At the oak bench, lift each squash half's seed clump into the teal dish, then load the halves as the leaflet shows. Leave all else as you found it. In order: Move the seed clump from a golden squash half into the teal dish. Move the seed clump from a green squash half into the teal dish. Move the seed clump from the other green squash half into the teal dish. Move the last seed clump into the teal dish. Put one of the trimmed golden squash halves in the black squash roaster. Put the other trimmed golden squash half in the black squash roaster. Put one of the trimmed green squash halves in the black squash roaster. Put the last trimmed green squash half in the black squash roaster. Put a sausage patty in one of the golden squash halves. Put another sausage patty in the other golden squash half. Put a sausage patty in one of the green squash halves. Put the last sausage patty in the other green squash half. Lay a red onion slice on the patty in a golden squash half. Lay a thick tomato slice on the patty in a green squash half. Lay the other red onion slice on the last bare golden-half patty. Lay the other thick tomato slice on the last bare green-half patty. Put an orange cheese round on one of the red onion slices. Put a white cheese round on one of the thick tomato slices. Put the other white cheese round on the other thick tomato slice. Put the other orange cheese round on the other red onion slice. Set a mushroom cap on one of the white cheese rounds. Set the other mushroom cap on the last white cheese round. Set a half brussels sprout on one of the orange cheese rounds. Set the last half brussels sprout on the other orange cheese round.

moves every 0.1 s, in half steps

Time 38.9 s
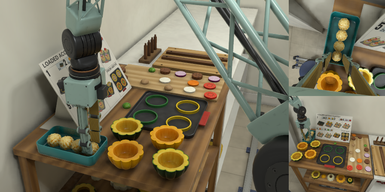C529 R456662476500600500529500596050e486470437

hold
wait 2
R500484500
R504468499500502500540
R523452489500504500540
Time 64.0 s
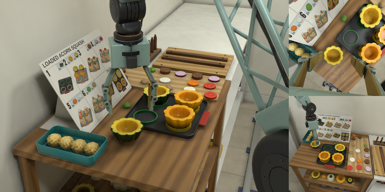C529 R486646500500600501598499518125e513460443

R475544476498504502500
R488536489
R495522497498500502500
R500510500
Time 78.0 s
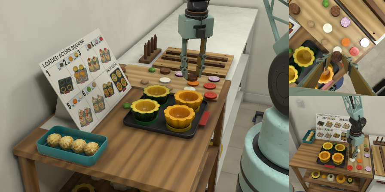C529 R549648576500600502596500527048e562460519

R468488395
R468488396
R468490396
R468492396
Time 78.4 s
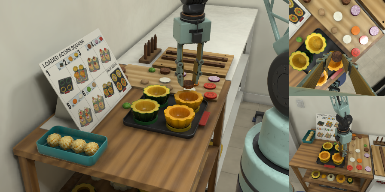C529 R542645555500600502596500527048e556452509

R468494396
R468496395
R468502395
R469510399
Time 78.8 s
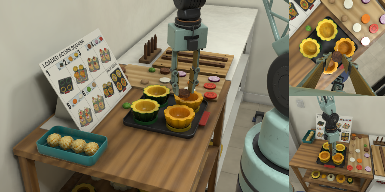C529 R535645534500600502596500527048e549447500

R473522410
R477532427
R487538456
R494540482
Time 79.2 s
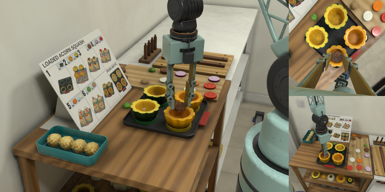C529 R531650518500600501596500527048e541449499

R498530498
R500520500
hold
hold
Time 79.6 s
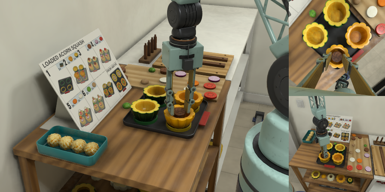C529 R531655518500600500596500527048e539453503

hold
hold
R500500500500500500517
hold
hold
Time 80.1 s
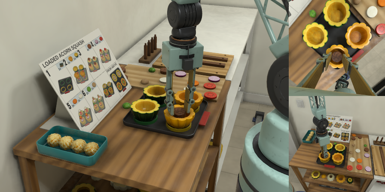C529 R531655518500600500596500527048e539453503

hold
hold
hold
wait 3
R500486508
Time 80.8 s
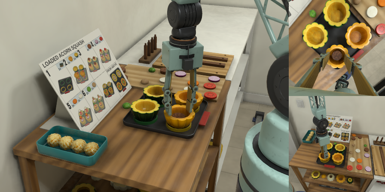C529 R531655518500600500596500527065e539453503

R498472520
R498466545500492500500
R496472573500484500500
R495482597500476500500
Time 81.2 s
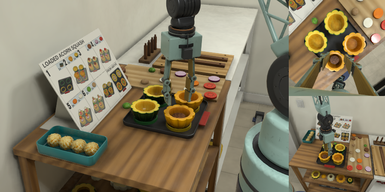C529 R530648529500600500594501534065e543450501

R494486611500470500500
R493492615500464498500
R495496616502462498500
R494498609504460501500
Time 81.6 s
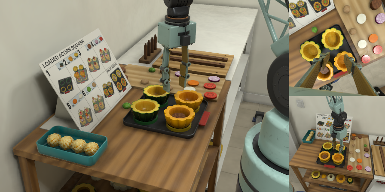C529 R529647552500600498582501557065e547454508

R495500605504460501500
R495502603504460501500
R494502601504460501500
R494502601506460501500
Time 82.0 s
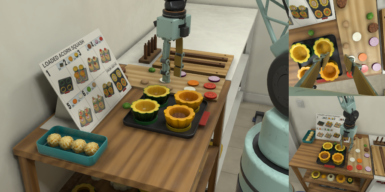C529 R528647573500600498562502578065e549461516

R494504599506460501500
R494506601506460499500
R495506603504462499500
R492508607504462501500
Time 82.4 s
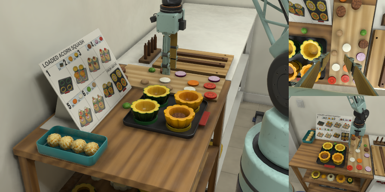C529 R526647594500600498538502593065e549469525

R494510609504462501500
R493512613506462501500
R493516615506464501500
R494522609506470501500
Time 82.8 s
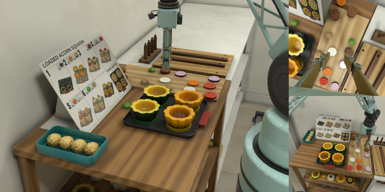C529 R525650617500600498512502599065e549482536

R495528597504478501500
R494532572506488501500
R495536548506496501500
R497530524
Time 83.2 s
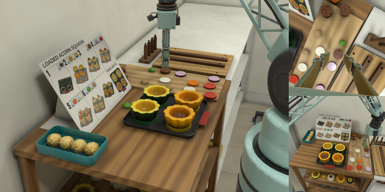C529 R524656631500600498504502600065e549495545

R498522508
hold
hold
hold
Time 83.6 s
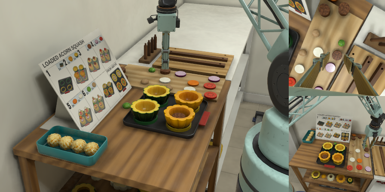C529 R524658631500600500504500600065e549497545

R502514502
R503528505
R503532503
R502522500
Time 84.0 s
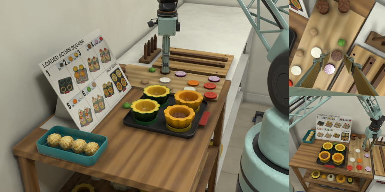C529 R525663632500600500504500600065e549499547

R500512500
R500508500
hold
R500500500
R500500500500500500481
